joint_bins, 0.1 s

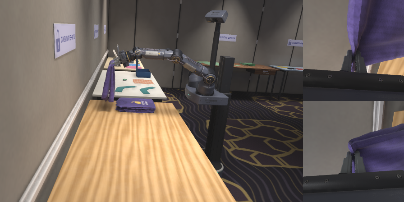R joints -21 73 -27 22 -16 30 112, 872 -69 405, 90 -1 -44, -44 -2 -90, 6. L joints -6 63 13 34 -59 28 -57, 868 148 405, 90 -1 -44, -44 -2 -90, 7. Torso joints 591. Base. Camera 796 2220 718, -12 -95 -28, -99 11 8

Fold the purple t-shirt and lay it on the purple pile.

127 127 127 133 127 124 130 10 128 127 126 131 127 126 131 15 128 128 128 128
